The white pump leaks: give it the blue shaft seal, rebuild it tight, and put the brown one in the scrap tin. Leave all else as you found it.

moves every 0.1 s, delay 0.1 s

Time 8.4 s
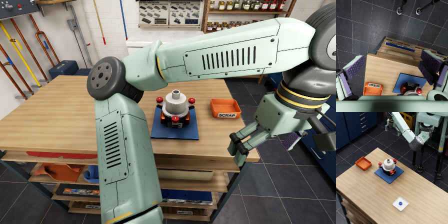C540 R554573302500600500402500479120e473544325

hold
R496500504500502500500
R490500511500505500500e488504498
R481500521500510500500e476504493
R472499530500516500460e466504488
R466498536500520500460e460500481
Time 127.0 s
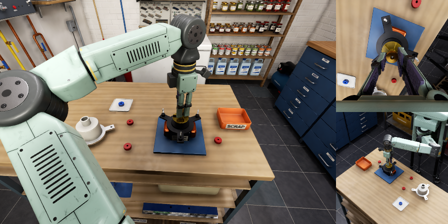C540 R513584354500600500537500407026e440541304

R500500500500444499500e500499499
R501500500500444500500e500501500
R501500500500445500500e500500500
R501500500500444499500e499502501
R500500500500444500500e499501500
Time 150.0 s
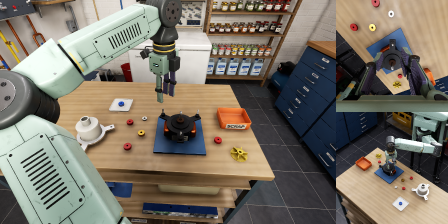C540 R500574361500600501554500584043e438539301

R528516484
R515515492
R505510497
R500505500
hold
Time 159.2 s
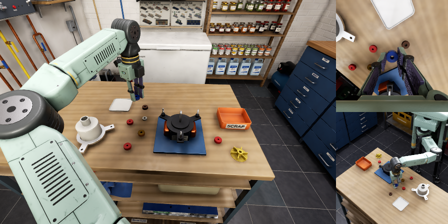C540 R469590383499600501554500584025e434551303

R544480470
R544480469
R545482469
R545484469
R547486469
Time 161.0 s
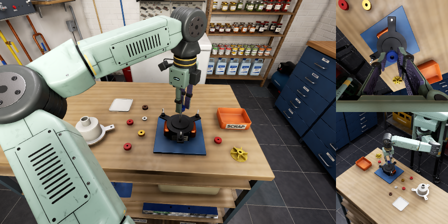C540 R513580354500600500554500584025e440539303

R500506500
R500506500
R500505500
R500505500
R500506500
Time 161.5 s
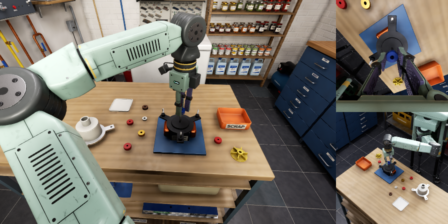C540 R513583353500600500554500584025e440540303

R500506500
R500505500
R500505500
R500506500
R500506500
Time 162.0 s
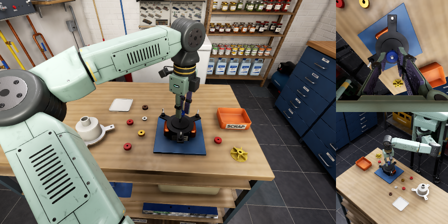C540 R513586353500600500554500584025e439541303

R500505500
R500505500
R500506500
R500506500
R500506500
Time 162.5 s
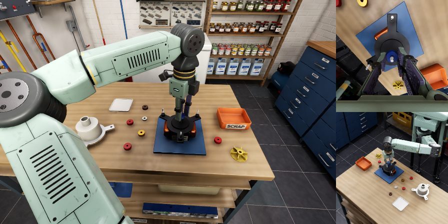C540 R513589353500600500554500584025e439542303

R500505500
R500505500
R500506500
R500506500
R500505500
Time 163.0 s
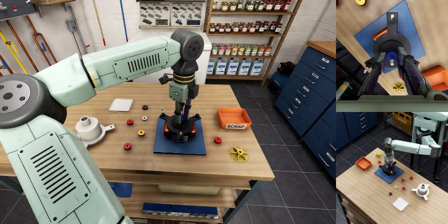C540 R513592353500600500554500584025e438543304

R500505500
R500506500
R500505500
hold
hold
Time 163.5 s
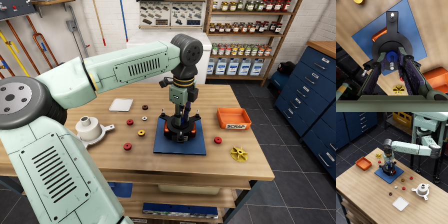C540 R513595353500600500554500584025e438544304

R500501500500500500511
hold
hold
hold
hold
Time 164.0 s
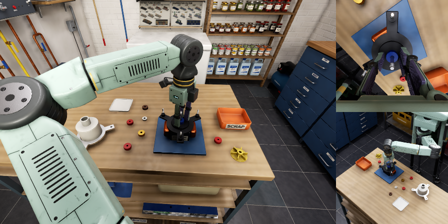C540 R513595353500600500554500584036e438544304

hold
R500495500
R500487500
R500478500
R500472500
R498469502e505490498
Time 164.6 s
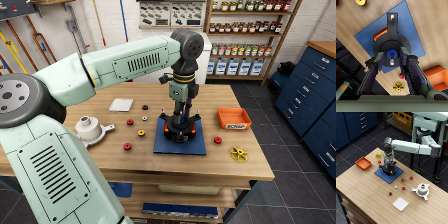C540 R513590353500600500554500584036e438542303

R493469505e504492498
R481475511
R467485519
R457498525
R454509527
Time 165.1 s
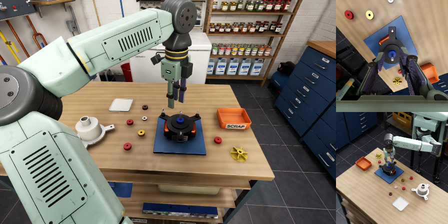C540 R505576358500600500554500584036e439539301

R456518527
R458525526
R463531523
R467538520
R476541515
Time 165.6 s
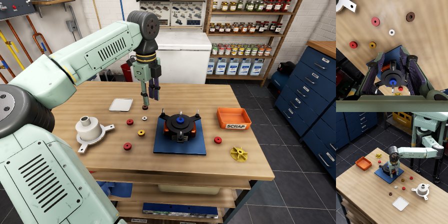C540 R482586372501600500554500584036e432547300

R486539509
R494530504e493518500
R498517501
R500508500
hold
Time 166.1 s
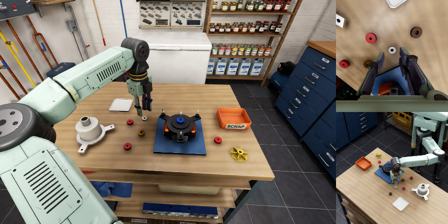C540 R475603376500600500554500584036e429556300

hold
R500500500
hold
R500504500
R500510500500501500500
R500517500
R500520500500501500500
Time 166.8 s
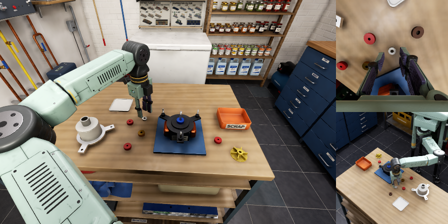C540 R475606376500600500555500584036e428558300

R500518500
R500513500
R500507500500500500474
R500503500500499500500
R500501500500498500500
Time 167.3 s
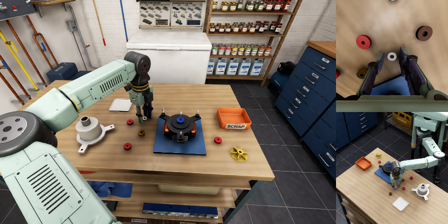C540 R475614376500600500555500583035e427561300

hold
hold
hold
hold
hold
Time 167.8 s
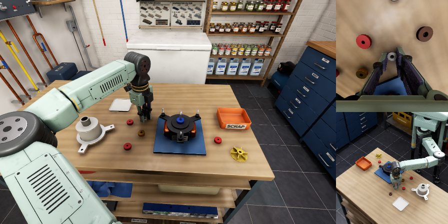C540 R475614376500600500554500584020e427561300

R500492500
R501480500
R503465498
R507456495
R514451492
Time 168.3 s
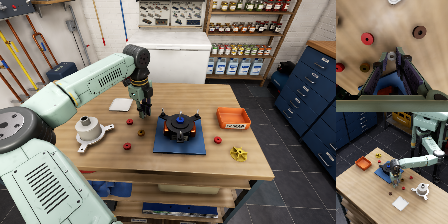C540 R475606376500600500554500584019e428557300

R520453488
R527458484
R533463480
R538470477
R541477475e512486504
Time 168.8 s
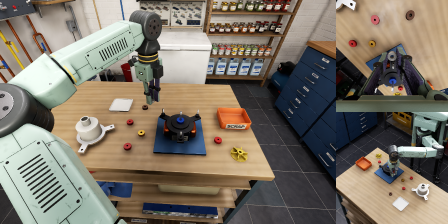C540 R487582369500600501554500584019e434544299

R544486474e512490506
R544494474
R537505478
R525514485
R513515492
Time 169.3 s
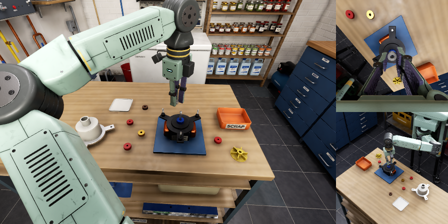C540 R509576356499600501554500584019e440538302

R504510498
hold
hold
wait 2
R501501500
R501503499
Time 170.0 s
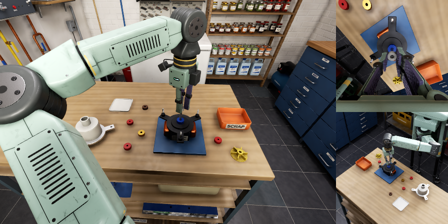C540 R512580353500600500554500584019e440539303

R501504499
R500505500
R500505500
R500506500
R500506500
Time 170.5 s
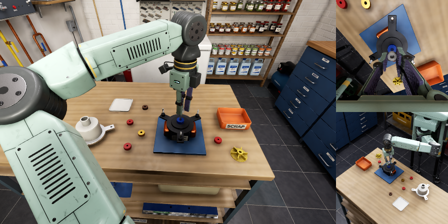C540 R513583353500600500554500584019e440539303

R500505500
R500505500
R500505500
R500506500
R500506500
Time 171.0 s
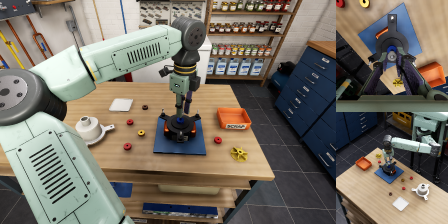C540 R513585353500600500554500584019e439540303

R500500500
hold
hold
hold
hold
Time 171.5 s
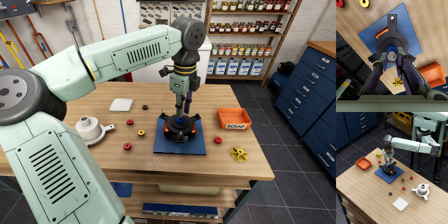C540 R513585353500600500554500584019e439540303

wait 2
R500501501
hold
R499502501
hold
R499503500
hold
R500500499
R500500499
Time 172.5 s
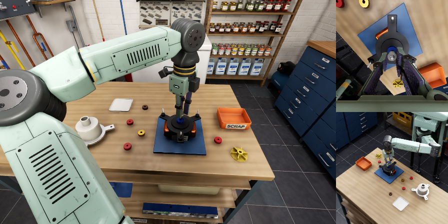C540 R513586353500600500554500584019e439541303

R501501499
R501502500
R501503500
R501503500
R501502500
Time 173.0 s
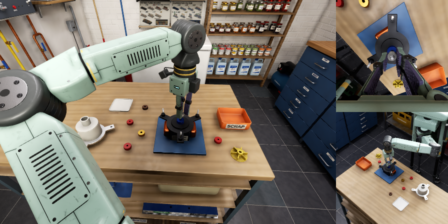C540 R513587353500600500554500584019e439541303

R501502500
R501502501
R500502501
hold
R500501501
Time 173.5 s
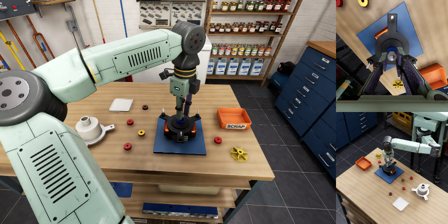C540 R513588353500600500554500584019e439541304

R500502500
hold
hold
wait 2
R500501500
R500503500
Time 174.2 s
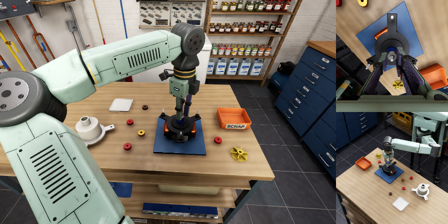C540 R513588353500600500554500584019e439542303

R500505500
R500506500
R500505500
R500505500
R500505500
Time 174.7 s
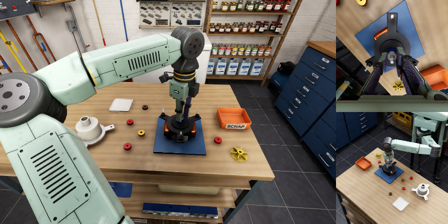C540 R513591353500600500554500584019e439542304

R500505500
hold
hold
R500501500500500500511
hold
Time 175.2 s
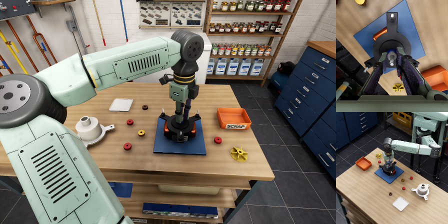C540 R513592353500600500554500584019e438543304

hold
hold
hold
hold
R500498500
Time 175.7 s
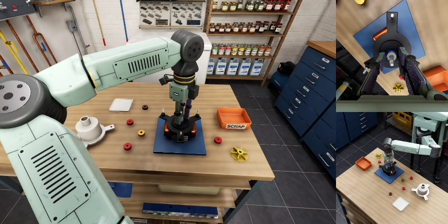C540 R513593353500600500554500584030e438543304

R500490500
R500482500
R500475500
R503472499
R511473495
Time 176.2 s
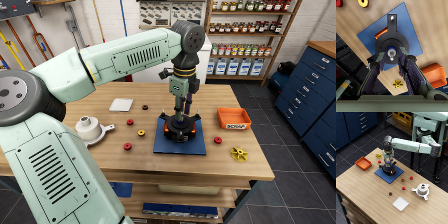C540 R513586353500600500554500584030e439540303

R522479490500500500540e514495510
R534490484e517499515
R542503481e520507522
R545510479e524509525
R545515479e526505522
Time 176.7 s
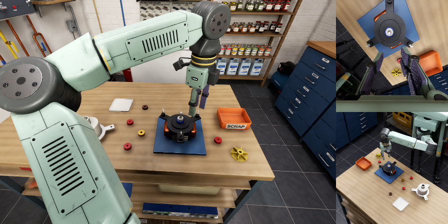C540 R526578347500600501554500584046e447538309

R544518480
R544520480e529510523
R542522481e529517525
R542526481e531513521
R539527482
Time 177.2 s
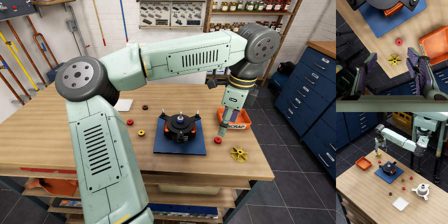C540 R550588336500600500554500584070e463542321

R534527484
R525527489
R515524493
R507516497
R502507499
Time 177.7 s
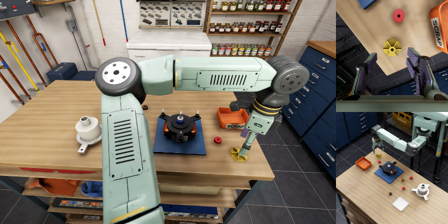C540 R566602329499600500554500584071e476545327

R500503501
R499501501
hold
hold
R500506500500501500500
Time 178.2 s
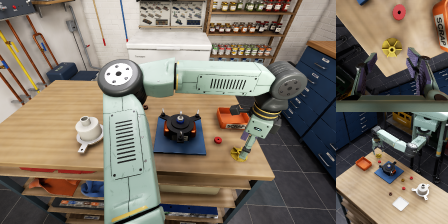C540 R566604329500600500554500584071e476546327

R500514500500502500500
R500518500499502500500
R500518500
R500514500
R500509500500500500475
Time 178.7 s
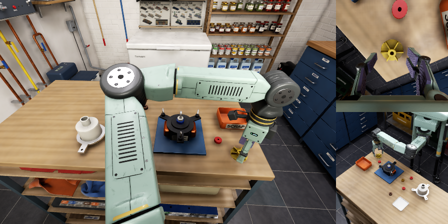C540 R566611329500600499556500583071e476549328

R500505500501499500500
R500502500501498500500
hold
hold
hold
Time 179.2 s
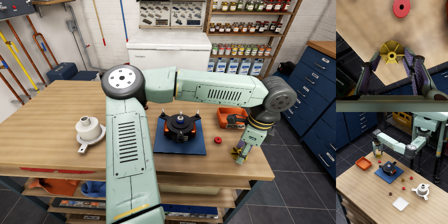C540 R566613329500600500554500584055e476550329

R498492501e497501500
R495482502
R486473506
R476467511
R469466514
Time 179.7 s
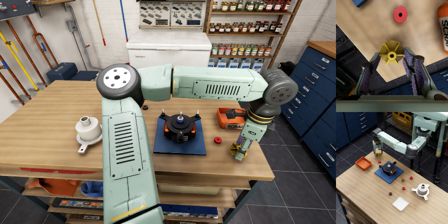C540 R563607330500600500554500584055e473548327

R465466516
R463468517
R462469517e474497485
R462471518
R460472519
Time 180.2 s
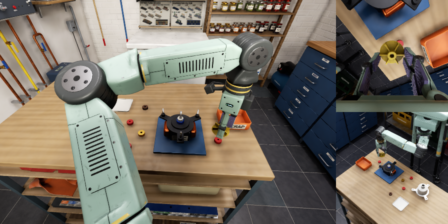C540 R545589339501600500554499584055e458544319

R459474519
R458477519
R458483519
R460490518e482506489
R470503514
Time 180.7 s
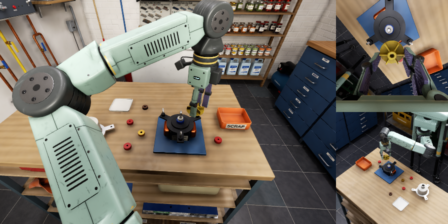C540 R523576349501600500554500584055e446543311

R483514508
R493514504
R498509501
hold
hold
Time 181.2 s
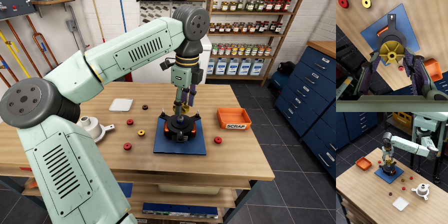C540 R514580353500600500554500584055e441547308

R500500500
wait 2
R501501500
R501502499
R501504499
R500505500
R500505501
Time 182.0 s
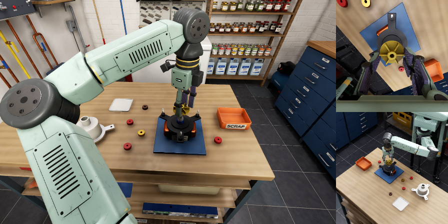C540 R514581352500600500554500584055e440548308

R500506500
R500506500
R500505500
R500505500
R500505500
